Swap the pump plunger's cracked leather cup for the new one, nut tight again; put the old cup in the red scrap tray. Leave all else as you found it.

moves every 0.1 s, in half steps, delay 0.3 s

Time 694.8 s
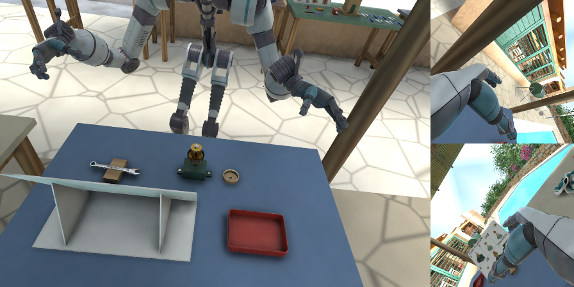C544 R387609448580506441441502419119t521486652i530630654m506630655e393674587 L597613405490512401403476507119t521513652i530370654m506370654e602674544

hold
R500492500e487486510 L500492500e440522491
R500474500e468460523 L500474500e347540477
R497456501497500501500e458434532 L500456500497500501500e286530461
R496444500e456424531 L497442501e281500448
R498440499e458422527 L499440502e295472439
R502446501e468428523 L502448501e325452450
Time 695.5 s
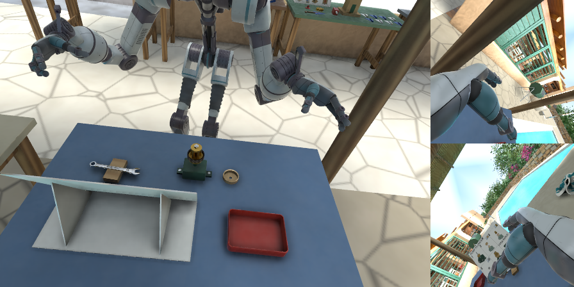C544 R387603448580506441441501419119t521486652i530630654m506630655e388667591 L597608405489512401403475508119t521513652i530370654m506370654e577679539

R502458501e476432525 L503460499e343438460
R500472500e484436526 L502474501e353430473
R500490500503500499500e488446527 L499492502503498499500e364432482
R500508500e491470520 L499506502e406458490
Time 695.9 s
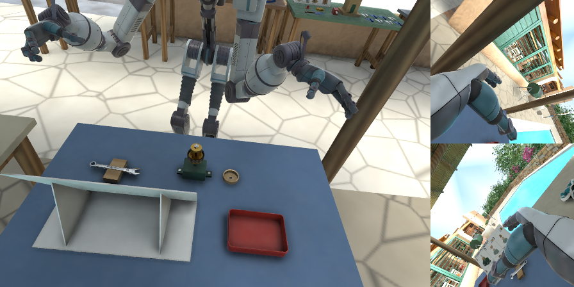C544 R387592448581506441441501419119t521486652i530630654m506630655e380651596 L597596405488511401403475509119t521514652i530370654m506370654e540671529

L500510500e457486494
Le489500495
hold
hold
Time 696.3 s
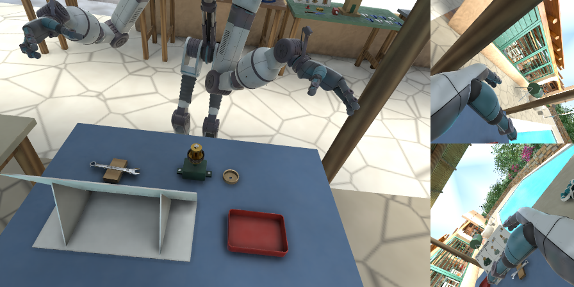C544 R386592448581506441441503419119t521486652i530630654m506630655e379644600 L596597406489513401403476508119t521514652i530370654m506370654e521661527

Ri499500500m500498500
Ri497500500m500476498
Ri494500500m500446482
R500498500i493500499m502433454
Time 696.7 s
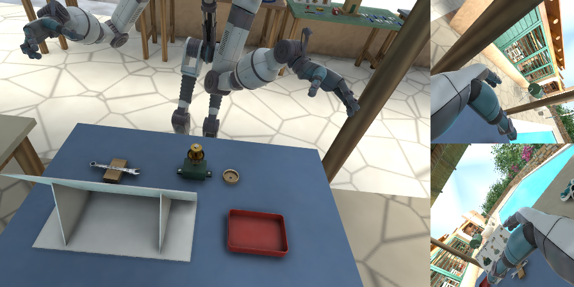C544 R386591448581506441441502419119t521486652i529630654m506629654e379644600 L597596405489512401403476508119t521514652i530370654m506370654e521661526

Rm503450448
Rm502478462
hold
Rm500498492
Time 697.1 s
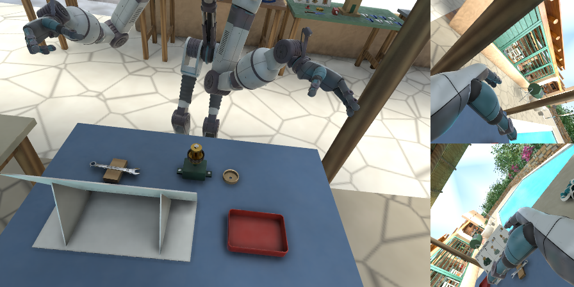C544 R386591448581506441441502419087t521486652i523626654m507560614e379644600 L597596405489512401403476508119t521514652i530370654m506370654e521661526

Rm500500494
Li499500500m500502500
Li497500500m500524498
Li494500500m500554482
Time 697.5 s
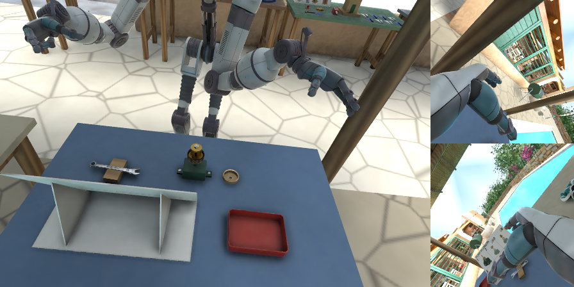C544 R386591448581506441441502419083t521486652i522625654m508554595e379644600 L597596405489512401403476508119t521514652i530370654m506370654e521661526

Li493500499m502567454
Lm503549448
Lm502522462
hold
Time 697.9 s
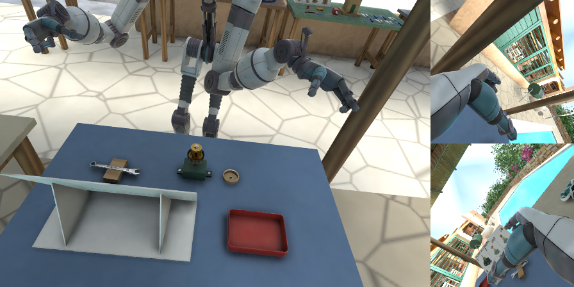C544 R386591448581506441441502419083t521486652i522625654m508555593e379644599 L597596405489512401403476508096t521514652i524372653m506424636e521661526

Lm500502492
Ri499499500 Li499501500m500501494
R511502494503500503500t500503501i499496500 L494502499501502498500t500497501i499504500e520508513
R528506486507500509500t500507501i500493500 L484508502502508494500t500493501i500507500e554520537
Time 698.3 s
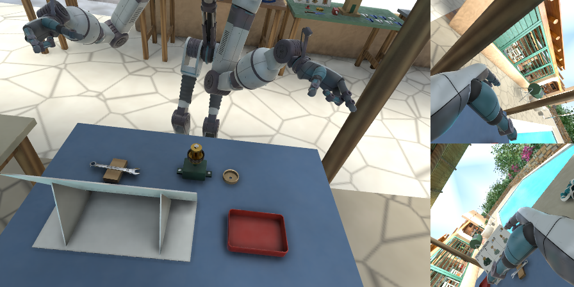C544 R386591448581506441441502419083t521486652i522625654m508555593e379644599 L597596405489512401403476508083t521514652i522374654m508445597e521661526

R552510475510500517500t500510501i500493499 L472516505506516492500t500490501i500507499e595528563
R572514464516500524500t500511501i500493499 L457522508509526489500t500489501i500507499e632530582
R587516455518500528500t500510500i500493499 L448528508511532485500t500490500i500507499e659522591
R592520453521500531500t500511500i500492500 L444532508512534483500t500489500i500508500e673508589
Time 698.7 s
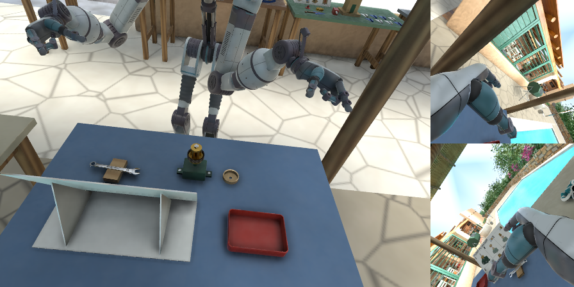C544 R392593445580514442441502419072t522493653i522616655m508555593e376643597 L593597406485515402403479512071t522507653i522384655m508446593e531665533

R595520452521498531500t500511500i500490496 L441532509512534483500t500489500i500510500e681492579
R593520451521498531500t500509499i501489491 L441530509513534484500t500489500i500511500e685474566
R596520450521500531500t500510493i502490485 L441532509513536484500t500489500i500505500e662466549
R596518450521500531500t502511486i503491484 L441530509513536484500t500491500i500505500e623466532
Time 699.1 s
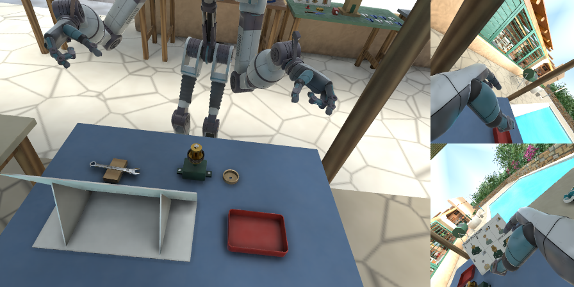C544 R411598435575538446441501419053t522506653i522606654m508555593e372642582 L581604408467525409406488531053t522494653i522394655m508446593e563667550

R596522450523498532500t502510483i502491489 L440534507513536484500t500499500i500504500e596468520
R596520450521498531500t502506487i502491495 L440530507512534481500t500492499i501514499m500500497e586468509
R596522450521498531500t500506492i501490499 L440530507512534481500t499500500i500501500m500499500
R598524451523498532500t500508497i501495501 L442532508513534484500t500497500i500502500
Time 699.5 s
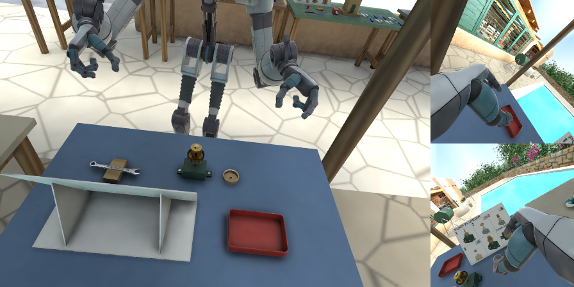C544 R433604424563564455442500419031t524521638i525590635m508555593e374641557 L567612411449539423416496554039t522484653i522403655m508446593e588661557

R599518449521498531500t500510499i500496501 L442530508513534484500t500501500i499494500m500500502
R599522449521500531500t500508499i500496500 L440530507513534484500
R599524449521500531500t500503500 L442528508513534484500
R599522449521498531500t500501500 L443526506513532486500e565460465
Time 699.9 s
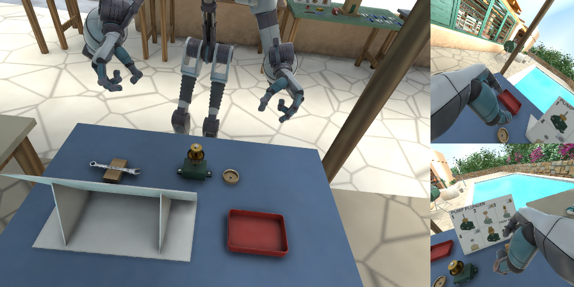C544 R450609415549580465443500418019t524529634i526583636m508555593e383637529 L555618413441551438428500569035t521481653i522405655m508445593e603655555

R600522450521498531500t500501500i500499500 L452522505510528487500e554466467
R600522450521498531500t500503500e578444390 L466516503507520490500e536476472
R602526451521498531500t500500499i500499499e560418387 L481512503504512495500
R599522449520498530500t501502499i501496499m500500498e546388385
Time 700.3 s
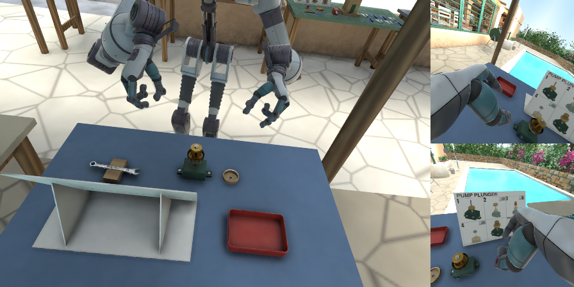C544 R470614405530593479443500418014t524533633i526580635m508555593e399630504 L544624414435562455444501583036t521481653i521403654m508446593e614648549

R593526451518498528500t501500500i500499500m501500500e545380393
R585534456517500525500t500502500i500498500m500500499e551384409
R560538467514500519500i500502501m500500501e538410438
R530536482i500502500e516454472 L500498500500502500500
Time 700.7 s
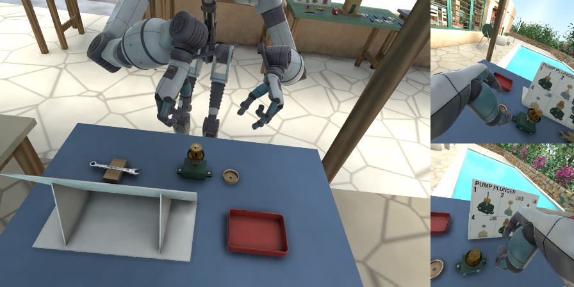C544 R489621395508599494444499417010t525535633i527578635m508555592e410610481 L541625415435564460448501585036t521481653i521403654m508446593e616647547

R506530496e499494497
hold
R497502501
hold
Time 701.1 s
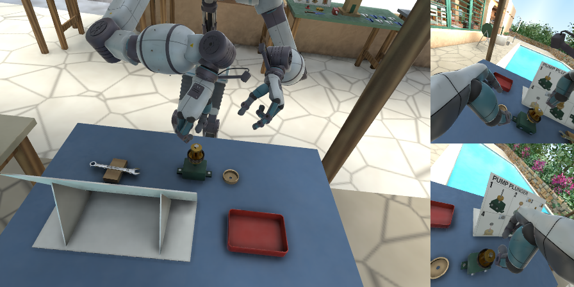C544 R497628391499600500444499417010t524537633i526580635m508555593e416598473 L541626415434564461449500586036t521481653i521403654m508446593e617646547

hold
hold
hold
R501504503
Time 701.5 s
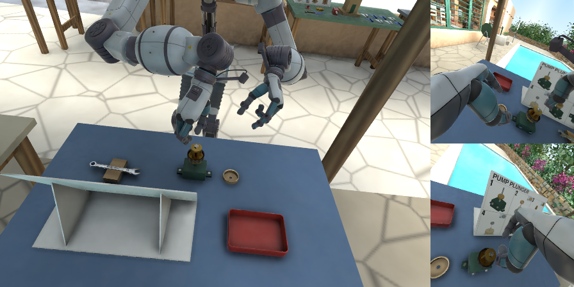C544 R497628391500600500444500417010t524537633i526580635m508555593e415598473 L541625415434564460449500586036t521481653i521403654m508446593e617646547

R503508503
R505512504
R505510504
R504510506
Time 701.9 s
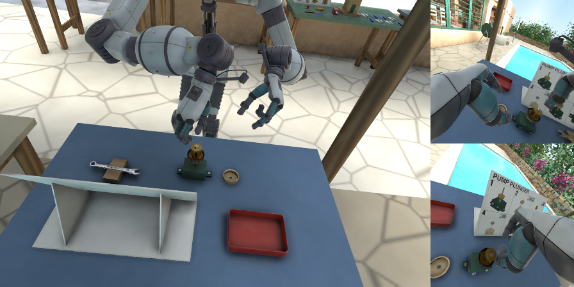C544 R497629392500600500444500417010t524537633i526580635m508555593e415599473 L541625415434564460449500586036t521481653i521403654m508446593e617646547

R504510506502500501500
R505510504
R505510504
R505510504
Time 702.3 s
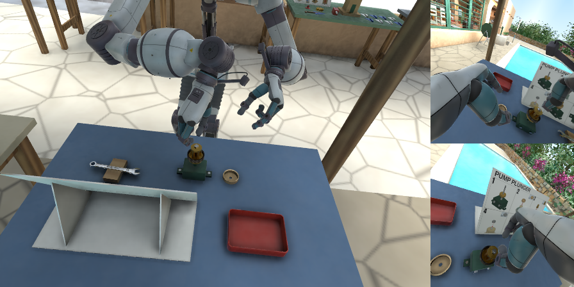C544 R498632393500600500444500417010t524537633i526580635m508555593e416600474 L541625415434564460449500586036t521481653i521403654m508446593e617646547

R503512503
R503510503
R503512503
R505510504
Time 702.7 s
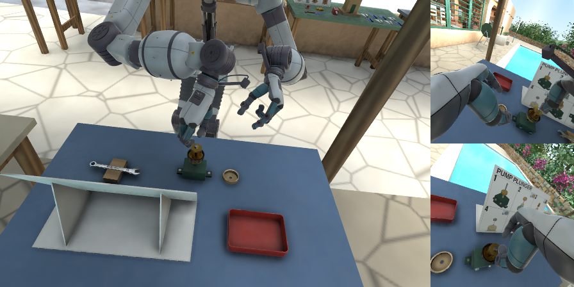C544 R499634394500600500444500417010t524537633i526580635m508555593e417601474 L541625415434564460449500586036t521481653i521403654m508446593e617646547

R505512504
R503512503500498500500
R501512503
R500510500
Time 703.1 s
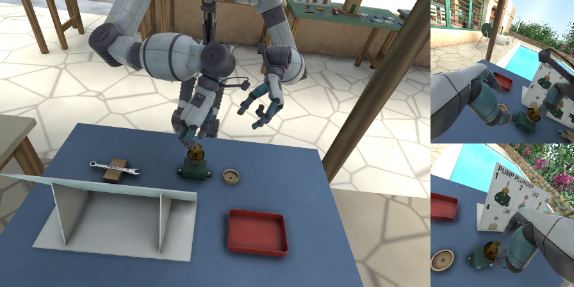C544 R500636394500600500444500417010t524537633i526580635m508555593e417603475 L541625415434564460449500586036t521481653i521403654m508446593e617646547

R500512500
R500512500e497500501
R500512500e496500500
R500510500
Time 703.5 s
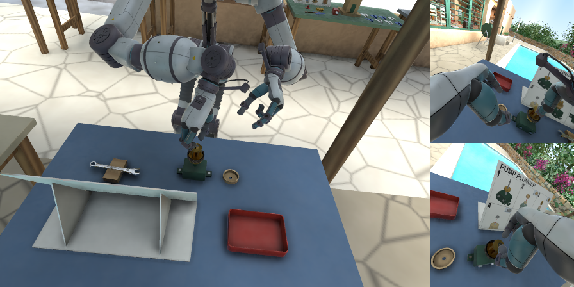C544 R500638395500600501445500417010t524537633i526580635m508555593e417604476 L541625415434564460449500586036t521481653i521403654m508446593e617646547

R500512500
R500512500
R500512500
R500512500
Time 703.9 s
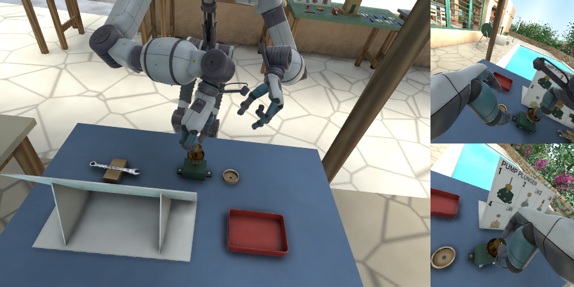C544 R500641395500600500445500417010t524537633i526580635m508555593e417604476 L541625415434564460449500586036t521481653i521403654m508446593e617646547

R498512499
R500500500
hold
Ri499501501
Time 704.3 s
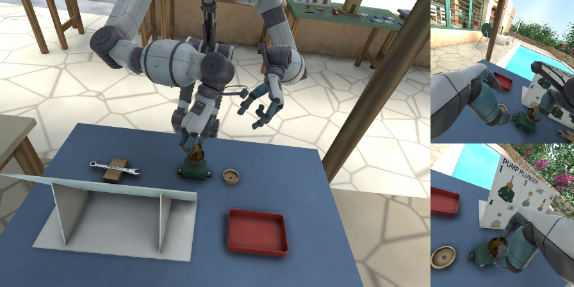C544 R500643394500600500445500417010t524537633i527579634m508555593e417605476 L541625415434564460449501586036t521481653i521403654m508446593e617646547

hold
Ri500500501
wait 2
R500500500
R498498499500502500500
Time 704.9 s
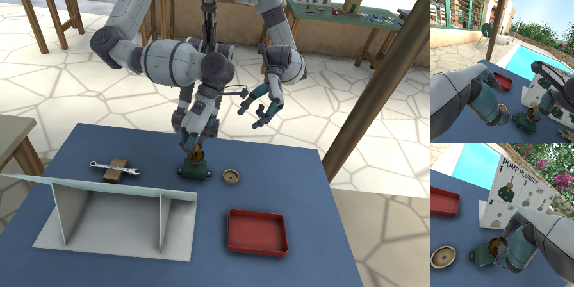C544 R500642395500600500445500417010t524537633i526580635m508555593e417605476 L541625415434564460449500586036t521481653i521403654m508446593e617646547

Rt500503501i500496500
Rt500504501i500495500
Ri501494500
Rt500503500i501495500
Rt500503500i501495500
Ri501495500
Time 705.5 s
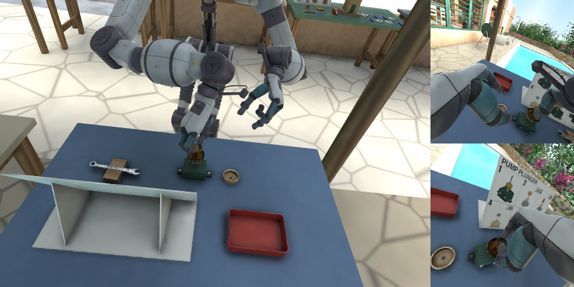C544 R500642394500600500444500417006t524539634i526576636m508555593e417605476 L541625415434564460449500586036t521481653i521403654m508446593e617646547

Rt500504500i500495500
Rt500500499i500500499
Rt500503498i500496498m500500499
Ri501496497m500500498
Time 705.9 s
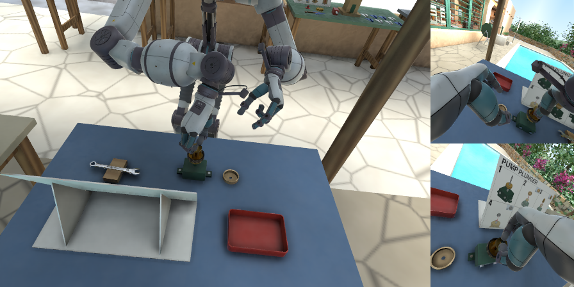C544 R500642394500600500444500417000t524542634i527570637m508555593e417605476 L541625415434564460449500586036t521481653i521403654m508446593e617646547

R500500500500494500500t501504499i501495498m500500497
R500500500500484500500i501494498m500500497
R500500500498470499500t501505498m500500497
R501500498498460499500i501494497m500500497
R501502498501442498500t500506497i501493496e441484511
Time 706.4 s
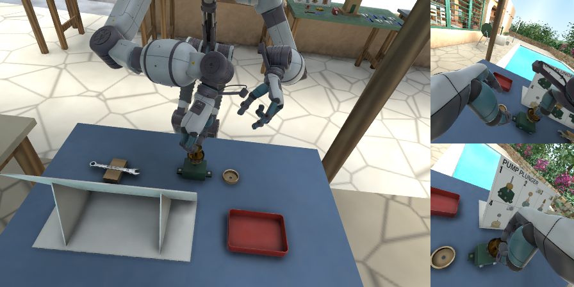C544 R500642394500600500448500414000t524543633i527570636m508555590e415605477 L541625415434564460449500586036t521481653i521403654m508446593e617646547

R501502498503422499500
R501500498501408498500t501507497i501492496m500500498e420472519
R501500498499404497500
R501500498499408497500t502509496i502491495m500500498
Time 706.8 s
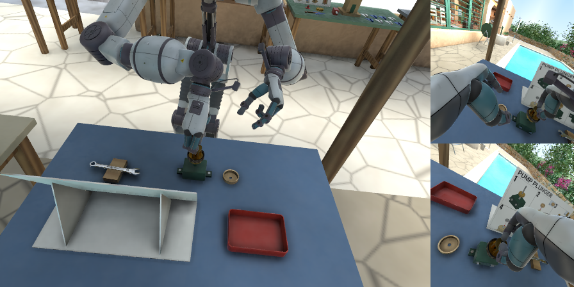C544 R500642394499600501487501401000t524542633i527570636m508555587e404602479 L541625415434564460449500586036t521481653i521403654m508446593e617646547

R501500498501412498500e455456502
R502500496501418498500e468446493
R502500496502422496500t501510495i502490494m500500498
R501500498502426496500
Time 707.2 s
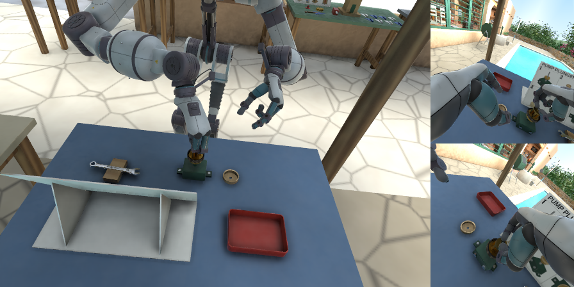C544 R501642394499600500551501414000t524542633i527570636m508555585e392595481 L541625415434564460449501586036t521481653i521403654m508446593e617646547

R503500499501426498500t501512495i502489494
R503500499501424498500
R503500499503430499500t502513494i502488493m500500499
R503500499503446499500
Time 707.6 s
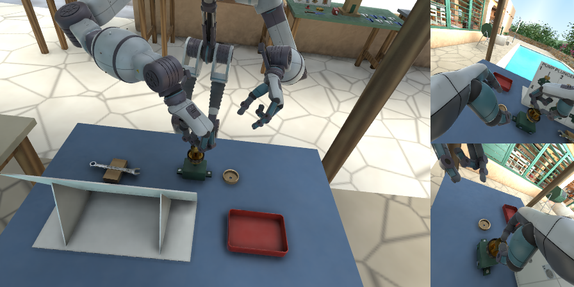C544 R501642394499600500588500453000t524542633i528570636m508555583e392589479 L541625415434564460449500586036t521481653i521403654m508446593e617646547

R503500499502466501500t501509496i501491495
R501500498500484500500t500502499i500498499
Rt500499500i500501500m500500501
hold
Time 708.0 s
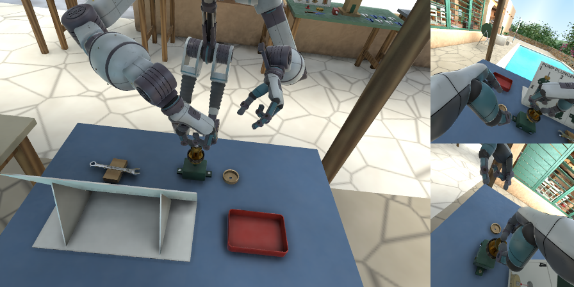C544 R501642394500600500600500491000t524543634i528570636m508555582e399589475 L541625415434564460449500586036t521481653i521403654m508446593e617646547

Rt500498500i500502500
hold
Rt500496500i500505500
Rt500495500i499507500m500499504
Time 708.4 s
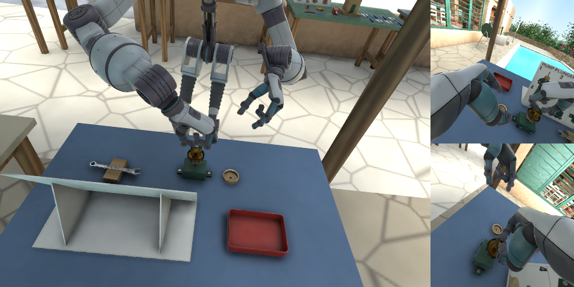C544 R501642393500600500600500493001t525541634i528571636m508555583e400589475 L541625415434564460449500586036t521481653i521403654m508446593e617646547

Rt499497500i498506500m500500507
Rt499500500m500500507
Rt500501500m500500505
Ri500500499m500500503
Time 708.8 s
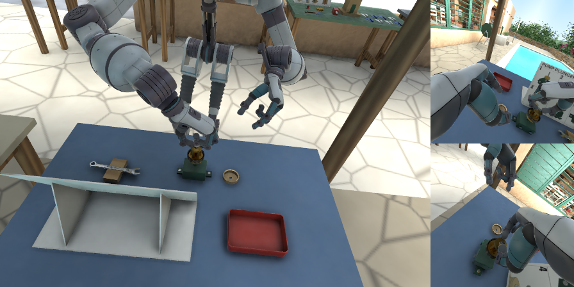C544 R501642394500600500600500493008t524537634i527577636m508554587e400589475 L541625415434564460449500586036t521481653i521403654m508446593e617646547

Rm500500502
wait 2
R499500502500526500500e476494509
R497500501500554500500
R497498503500570500500e455504524
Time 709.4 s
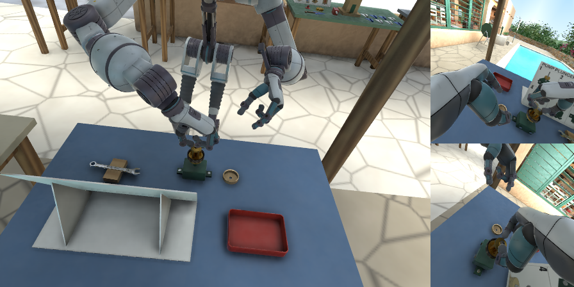C544 R501642394500600500600500493008t524538634i527578635m508554592e400589475 L541625415434564460449500586036t521481653i521403654m508446593e617646547

R496498505500574500500
R498500504498574499500
R499498502496574498500
R499502502498576499500
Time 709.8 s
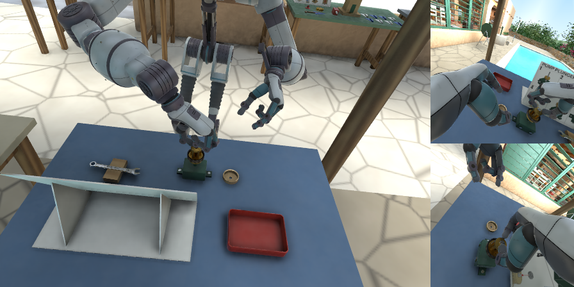C544 R501642394499600501590501456008t524538634i527578635m508554592e392589479 L541625415434564461449500586036t521481653i521403654m508446593e617646547

R499500502498580499500
R502500501497586501500
R502502501499594502500
R502502501499602502500e572532479
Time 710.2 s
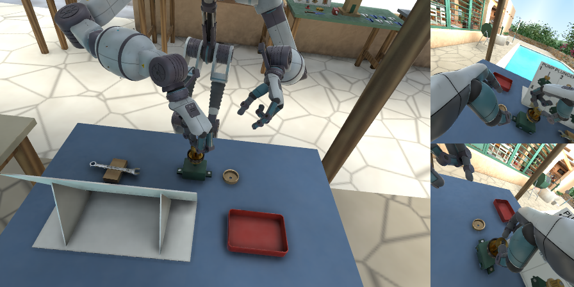C544 R500642394500600501555501416008t524538634i527578635m508554592e391593481 L541625415434564460449500586036t521481653i521403654m508446593e617646547

R502502501498606504500t500501499i500499500
R503500499498596504500t500505500i500496501
R502500501498580504500i500495500e588516479
R500500500500550504500i501495500
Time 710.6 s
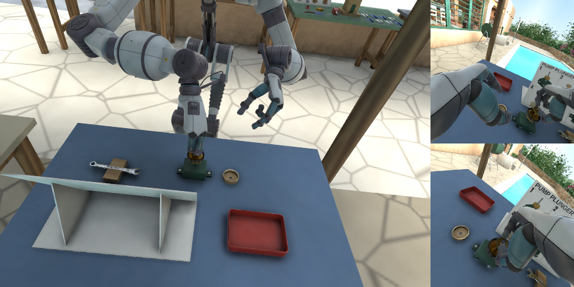C544 R500642394502600501489501401008t524538634i527578635m508554592e404600478 L541625415434564460449500586036t521481653i521403654m508446593e617646546

R500500500500522504500t500503500i501495500
Rt500503500
Rt500499499i500500499
Rt500501498i500498498m500500499
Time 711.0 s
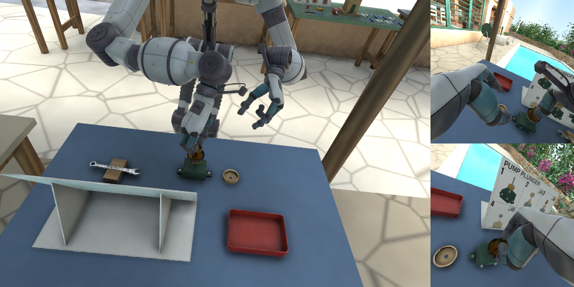C544 R501642394501600500445501417001t524543634i527573635m508554592e416603475 L541625415434564460449500586036t521481653i521403654m508446593e617646547

Rm500500496
Rt500503499i500497499
Rt500504499i500496499m500500496
Ri501496499m500500496
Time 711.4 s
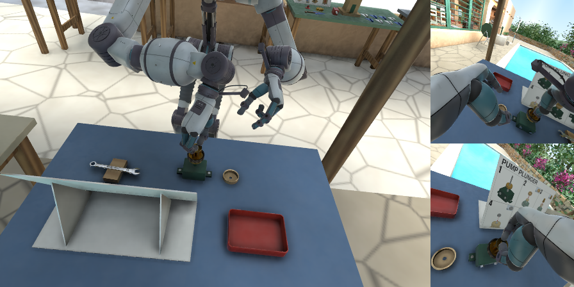C544 R500642394500600500444500417000t524543633i527571635m509554592e416603475 L541625415434564460449500586036t521481653i521403654m508446593e617646547

Rt501505498i501495498m500500496
Rt501506498i501494498m500500496
R500502500t501507497i501494497m500500496
R500502500500488500500i501493497m500500496
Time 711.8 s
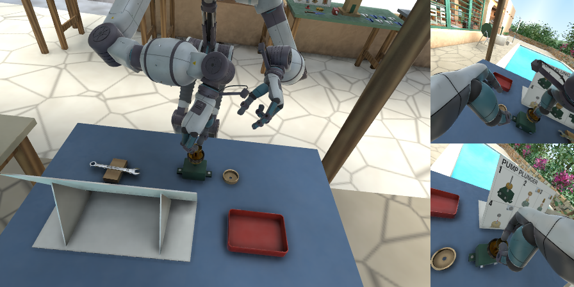C544 R500642394500600500444500417000t524543633i527571635m509555586e416602475 L541625415434564460449500586036t521481653i521403654m508446593e617646547

R500502500500460500500
R499502497500430500500i501494497m500501497e426482514
R498502499500408500500
R498502499501396498500e406470525
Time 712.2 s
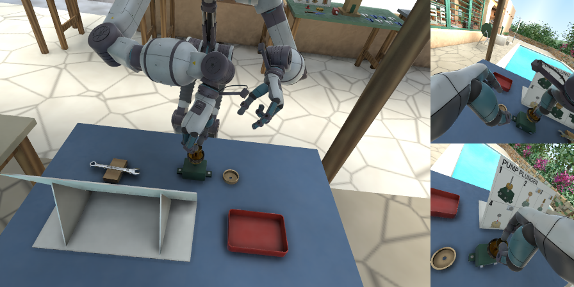C544 R500642394500600500449500414000t524543633i527571635m509555581e413602476 L541625415434564460449500586036t521481653i521403654m508446593e617646547

R498502499501396498500t500506498
R498500499500400496500e434464517
R498500499500410496500e448452504
R496500498502420496500
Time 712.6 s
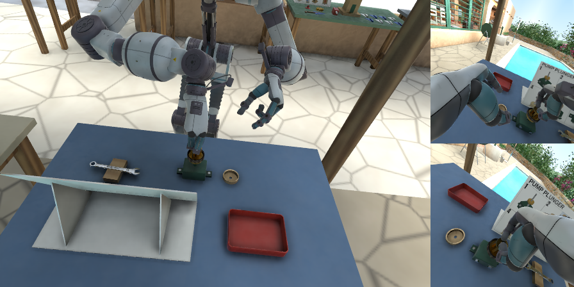C544 R501642394498600500522501402000t525543633i527571635m509556579e396596480 L541625415434564460449501586036t521481653i521403654m508446593e617646547

R497500497501424498500
R497500497501426498500
R497500497501426498500
R497500497501426498500
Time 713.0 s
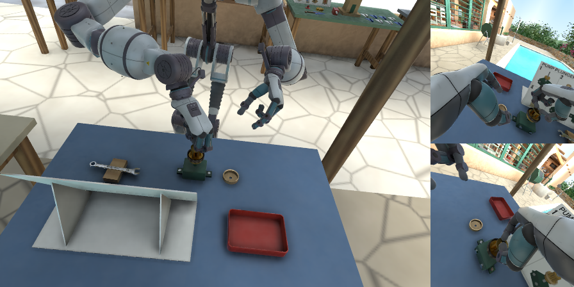C544 R501642394499600500569501427000t524543633i527571636m509556579e390587479 L541625415434564460449500586036t521481653i521403654m508446593e617647547

R497502497501424498500
R497502497503420499500e558496473
R497502497503414499500
R499502497502408501500
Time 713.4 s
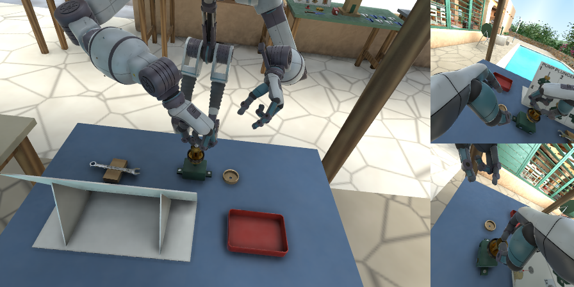C544 R501642395499600499598500479000t525543633i527571636m509556579e395587476 L541625415434564460449501586036t521481653i521403654m508446593e617647546

R499502497502402501500
R500502500501396503500e624454451
R500502500501402503500t500503499i501496498
R501500498501424503500t500501500i500499500e598448466
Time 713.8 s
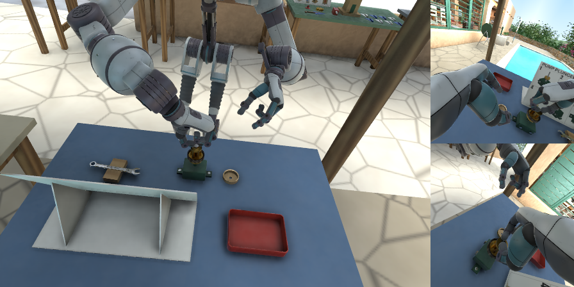C544 R501642394501600499594500535000t524544633i527572636m509556579e413585468 L541625415434564460449501586036t521481653i521403654m508446593e617646546

R501500498501454503500t500499500i500501500e564456478
R501498494501484503500
R501496492501502503500t500499500i500502500
Rt500498500
